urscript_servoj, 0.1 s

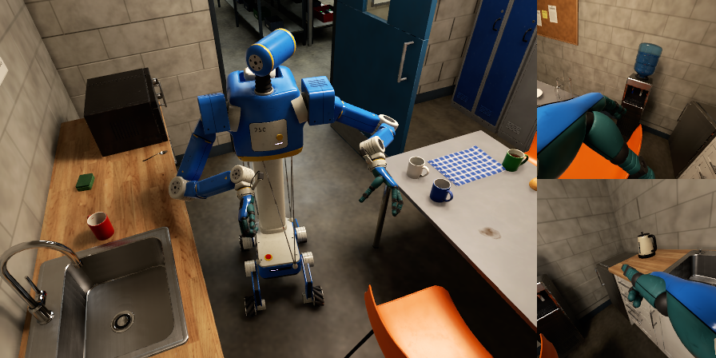R joints 25 36 -35 132 -2 -83 120, 558 -84 1083, 57 59 -57, 71 -70 0, 0, tips 65 96 80, 22 67 97, 5 69 102. L joints 3 64 3 129 34 -61 107, 566 320 1134, 60 -54 -59, -67 -74 0, 96, tips 15 12 123, 21 -106 124, 4 -106 125. Torso joints 693. Base. Camera 1388 -106 2034, -75 5 -65, 13 99 -7
servoj([0.4327, 0.6287, -0.6176, 2.3083, -0.0283, -1.4531, 2.0874]) # right
rq_move(255) # right
set_thumb([0.065, 0.096, 0.080]) # right
set_index([0.022, 0.067, 0.097]) # right
set_middle([0.005, 0.069, 0.102]) # right
servoj([0.0475, 1.1163, 0.0530, 2.2572, 0.5998, -1.0594, 1.8754]) # left
rq_move(0) # left
set_thumb([0.015, 0.012, 0.123]) # left
set_index([0.021, -0.106, 0.124]) # left
set_middle([0.004, -0.106, 0.125]) # left
set_torso([0.693])
set_base([0.000, 0.000, 0.0000])

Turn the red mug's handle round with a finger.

servoj([0.4338, 0.6273, -0.6191, 2.3075, -0.0305, -1.4547, 2.0876]) # right
set_thumb([0.064, 0.096, 0.080]) # right
set_index([0.022, 0.066, 0.097]) # right
servoj([0.0456, 1.1163, 0.0547, 2.2569, 0.6006, -1.0574, 1.8748]) # left
set_base([-0.015, 0.003, -0.1018])
